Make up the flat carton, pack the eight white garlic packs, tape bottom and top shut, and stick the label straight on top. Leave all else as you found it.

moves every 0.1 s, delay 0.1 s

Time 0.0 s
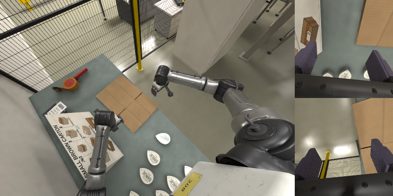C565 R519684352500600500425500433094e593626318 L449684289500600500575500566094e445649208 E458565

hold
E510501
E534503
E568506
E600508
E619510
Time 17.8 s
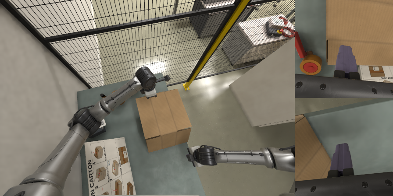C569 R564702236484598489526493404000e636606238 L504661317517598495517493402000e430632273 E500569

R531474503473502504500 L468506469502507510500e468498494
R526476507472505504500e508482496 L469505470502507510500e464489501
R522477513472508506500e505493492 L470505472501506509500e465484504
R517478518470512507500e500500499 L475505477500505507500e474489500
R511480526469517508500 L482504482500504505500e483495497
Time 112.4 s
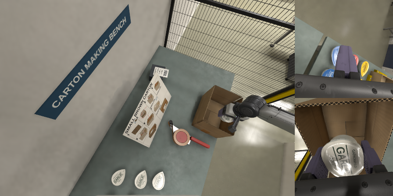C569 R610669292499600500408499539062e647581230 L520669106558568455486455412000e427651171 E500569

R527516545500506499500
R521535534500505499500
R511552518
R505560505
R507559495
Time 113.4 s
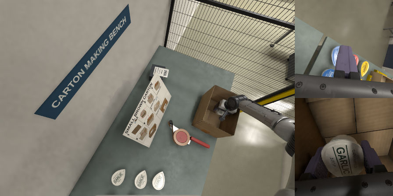C569 R626710308500600499412500547062e631605250 L520668106558568455486454412000e427651171 E500569

R500529499
R500517499
R500508499
hold
R500500500
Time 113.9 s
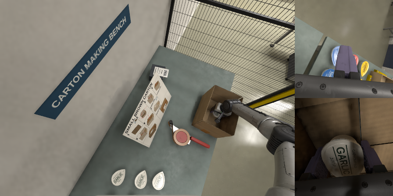C569 R626721308500600500412500547062e623614253 L520668106558568455486454412000e427651171 E500569

hold
R501500500500500500513
R500500500
hold
hold
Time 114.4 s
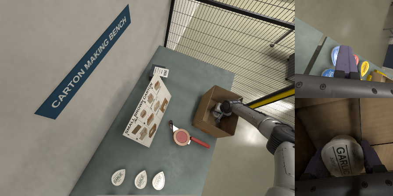C569 R626721308500600500412500547068e623614253 L520668106558568455486454412000e427651171 E500569

hold
hold
R500498500
R500490500
R501479500
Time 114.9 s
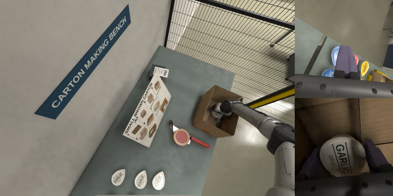C569 R626720308500600500412500547075e624614253 L520668106558568455486454412000e427651171 E500569

R501465501
R499455502
R491448504
R484445506e519466493
R486440505
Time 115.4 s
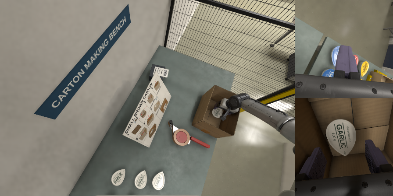C569 R624699309500600500412500547075e634601248 L520668106558568455486454412000e427651171 E500569

R491438501
R487446488
R476458476
R465478464
R458493456
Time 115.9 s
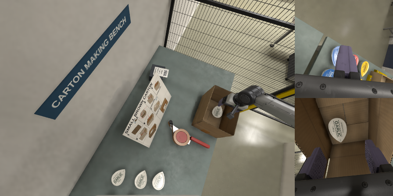C569 R615673303500600501412500547075e643586240 L520668106558568455486454412000e427651171 E500569

R454502452499499500500
R454502452
R454503453e501502496
R455504453
R455506454
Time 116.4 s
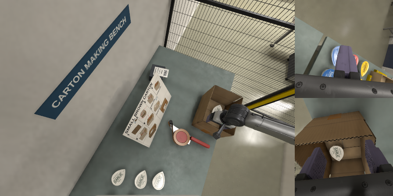C569 R592673279501600500411500546075e645585233 L520668106558568455486454412000e427651171 E500569

R456510453
R456513453
R456516454500499501500
R456519455
R457522456
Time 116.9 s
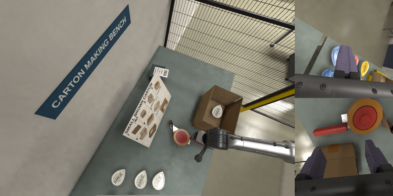C569 R569679255500600500411500545075e641596236 L520668106558568455486454412000e427651171 E500569

R458523456e474544509
R458523456
R459523456
R458523456
R458523456499499500500e460547492
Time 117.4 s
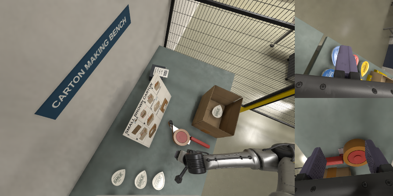C569 R545692230500600500411500545075e623625237 L520669106558568455486454412000e427651171 E500569

R458523456e458544490
R458523456e457541485
R458522456e456538480
R459522457e456534477
R462521460e458528477
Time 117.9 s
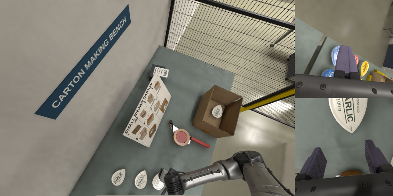C569 R523704207500600500410500545075e601646229 L520668106558568455486454412000e427651171 E500569

R470516468e467520481
R480510478
R491505490
hold
hold
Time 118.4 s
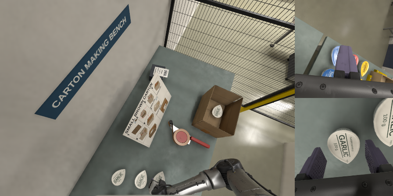C569 R513710197500600500410500545075e590652223 L520668106558568455486454412000e427651171 E500569

hold
R503508503500500500515
R505517506
R505524506
R503525503500501500500e498501501
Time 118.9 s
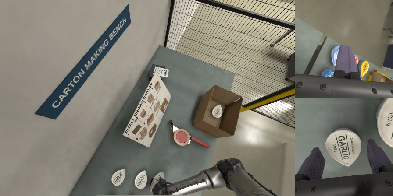C569 R515714199500600500410500545085e591652223 L520668106558568455486454412000e427651171 E500569

R501523500e496502501
R500518500e495502500
R500510500
R500504500
hold
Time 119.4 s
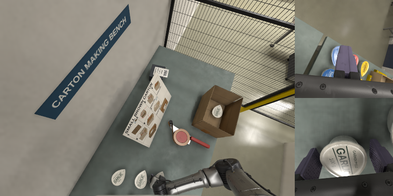C569 R515723199500600500411500545090e589652223 L520668106558568455486454412000e427651171 E500569

hold
hold
hold
R500500500500500500471
hold
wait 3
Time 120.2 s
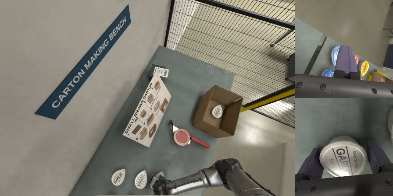C569 R515723199500600500411500545076e589652223 L520668106558568455486454412000e427651171 E500569

hold
hold
hold
R500495500
R500484500
R504469503500501500500
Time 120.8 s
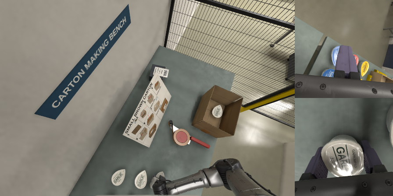C569 R515722199500600500411500545062e590652223 L520668106558568455486454412000e427651171 E500569

R510454509500503500500e519490508
R521451520500506500500e528484513
R532458532500509500500e539477515
R541468539501512500500e546470513
R545473542500513500500e549464512
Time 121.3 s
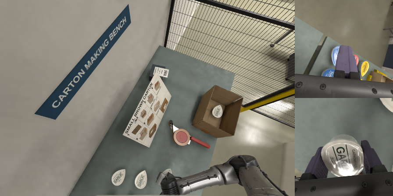C569 R527699211500600500417500556062e607642228 L520668106558568455486454412000e427651171 E500569

R546475543500513500500e548459510
R545476544500513499500e545456508
R545475544500514499500e542453505
R545476544500514500500e540451503
R546476543501513500500e537449500
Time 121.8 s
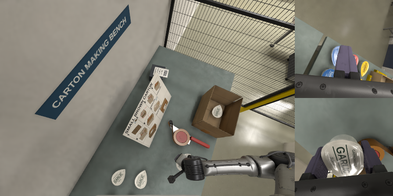C569 R548688231500600499431500573062e626625232 L520669106558568455486454412000e427651171 E500569

R546475543501513500500
R545476543500513500500
R545477544500513500500
R546479545500513500500
R547482545500514500500
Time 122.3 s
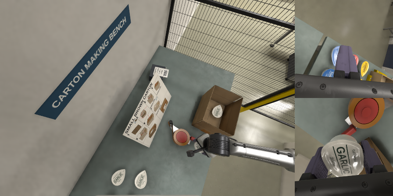C569 R575674256500600500452500588062e644594228 L520669106558568455486454412000e427651171 E500569

R548486545500514500500
R548489545500514500500
R548492546500514499500
R548495547501514499500
R548498546501514500500
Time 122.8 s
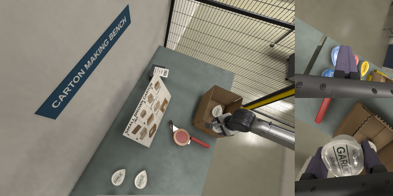C569 R597669277500600499474501597062e647585225 L520668106558568455486454412000e427651171 E500569

R548500545500514500500
R541513539500512500500
R528534528500509500500e491517520
R515554514500505499500
R504562503
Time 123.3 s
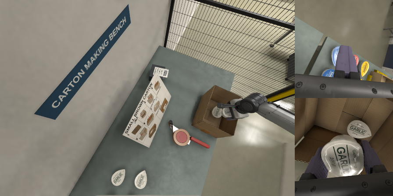C569 R617678296499600499495500600062e645587231 L520668106558568455486455412000e427651171 E500569

R495558488
R487546474
R485539468
R488539474
R493540485
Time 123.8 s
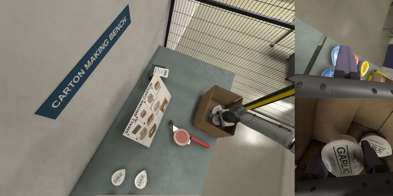C569 R614703287500600500495500600062e640600234 L520668106558568455486454412000e427651171 E500569

R496541494
R499535498
R500524500e489514507
R500513500e494506505
hold
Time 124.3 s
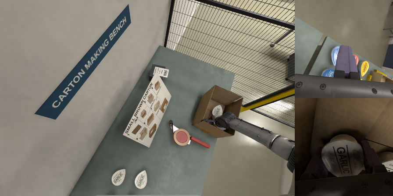C569 R613720285500600500495500600062e634611237 L520668106558568455486454412000e427651171 E500569

hold
hold
hold
R500500500500500500514
hold
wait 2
